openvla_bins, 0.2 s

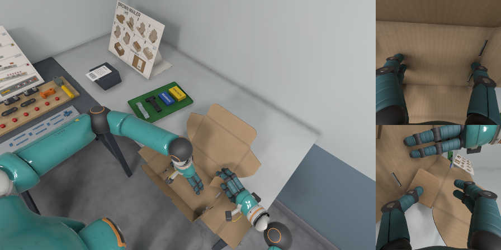R 126 197 708, -50 -44 75, -18 -79 -58, 60, tips 0 -39 146, 12 38 147, -12 38 146. L -9 203 778, 5 56 83, -71 -56 42, 126, tips 0 76 145, 12 -75 146, -12 -74 147. Base. Camera 759, 2 -61 -80

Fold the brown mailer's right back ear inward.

118 120 135 130 130 127 122 128 128 128 128 128 128 128 128 128 128 128 128 128 128 128 239 128 128 128 128 128 128 128 128 128 128 128 128
